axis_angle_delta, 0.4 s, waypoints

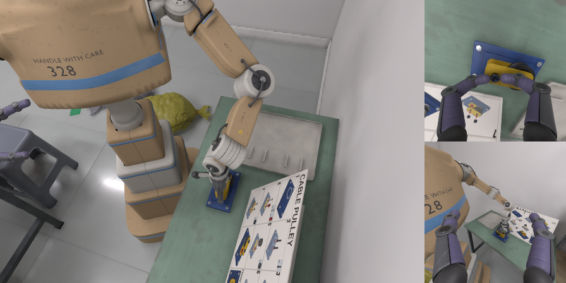R 301 -116 522, -13 99 -7, 99 13 0, 126, tips 0 -74 146, 0 74 147. L 346 290 54, 0 0 -100, -98 22 0, 16, tips 0 16 130, 0 -16 131. Base. Camera 735 254 993, -54 4 -84, 20 98 -8

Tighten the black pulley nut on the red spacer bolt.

right position: 0.0 0.0 0.0
left position: 0.1 -0.1 0.0; rotation: 0.00 0.00 1.00 18.0; gripper: 0.0; thumb: 0.0 -0.3 -0.2; index: 0.0 0.7 -0.3
base: 0.0 0.0 0.0
